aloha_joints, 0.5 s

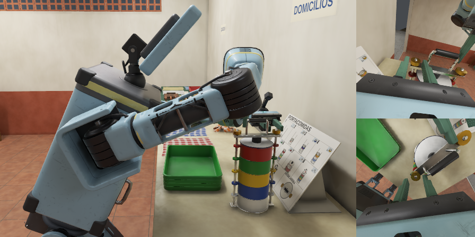R joints 139 14 -87 89 113 -99 17, 458 -14 323, 0 0 -100, 87 -49 0, 36. L joints 94 28 -58 78 137 -53 -66, 596 4 296, 0 -100 -9, -100 0 0, 34. Torso joints 411. Base. Camera 189 -928 580, 7 97 -25, 100 -7 0
[1.648, 0.488, -1.011, 1.353, 2.392, -0.925, -1.159, 0.30, 2.431, 0.242, -1.518, 1.552, 1.967, -1.722, 0.296, 0.33, 0.411, 0.000, 0.000, 0.000]

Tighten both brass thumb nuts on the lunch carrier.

[1.653, 0.455, -1.020, 1.345, 2.374, -0.901, -1.148, 0.31, 2.413, 0.250, -1.549, 1.585, 1.952, -1.681, 0.305, 0.33, 0.411, 0.000, 0.000, 0.000]
